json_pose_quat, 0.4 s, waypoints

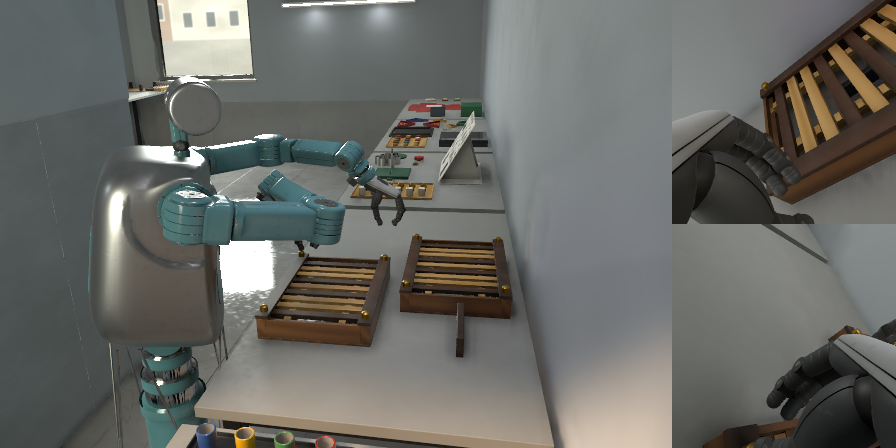R 422 124 90, -2 0 -100, 96 28 -2, 26, tips 15 27 124, 24 67 126, 6 68 125. L 660 98 139, 1 1 -100, -97 26 0, 27, tips 15 -26 124, 24 -68 125, 6 -68 125. Base. Camera 49 -1386 686, 28 90 -33, 95 -30 -4
{"right": {"position": [0.422, 0.124, 0.090], "rotation": [0.008, -0.601, -0.799, 0.004], "gripper": 0.026, "thumb": [0.015, 0.027, 0.124], "index": [0.024, 0.067, 0.126], "middle": [0.006, 0.068, 0.125]}, "left": {"position": [0.660, 0.098, 0.139], "rotation": [0.005, -0.610, 0.792, 0.001], "gripper": 0.027, "thumb": [0.015, -0.026, 0.124], "index": [0.024, -0.068, 0.125], "middle": [0.006, -0.068, 0.125]}, "base": [0.000, 0.000, 0.000]}

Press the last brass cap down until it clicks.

{"right": {"position": [0.408, 0.117, 0.094], "rotation": [-0.005, -0.604, -0.797, 0.001]}, "left": {"position": [0.661, 0.098, 0.138], "gripper": 0.026, "thumb": [0.015, -0.027, 0.124], "index": [0.024, -0.067, 0.125], "middle": [0.006, -0.067, 0.125]}}
